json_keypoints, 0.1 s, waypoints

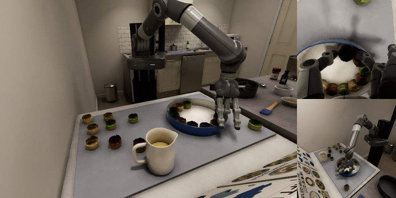R 577 439 65, 3 0 -100, 100 -5 3, 47, tips 0 -37 176, 30 114 166, 0 33 178, -30 113 167. Base. Camera 1183 153 435, -90 -9 -43, -8 100 -4
{"arm": {"points": [572.5, 439.2, 184.7, 543.4, 440.6, 63.6, 609.9, 437.2, 65.9], "thumb": [0.0, -36.7, 175.5], "index": [30.3, 113.6, 165.7], "middle": [0.0, 33.3, 177.7], "ring": [-30.3, 112.7, 166.9]}, "base": [0.0, 0.0, 0.000]}

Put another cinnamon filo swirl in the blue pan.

{"arm": {"points": [572.5, 437.9, 183.0, 550.5, 439.7, 62.3, 602.3, 436.5, 63.9], "thumb": [0.0, -34.9, 175.1], "index": [30.3, 113.5, 165.8], "middle": [0.0, 30.5, 177.1], "ring": [-30.3, 119.0, 162.5]}, "base": [0.2, 0.0, 0.001]}
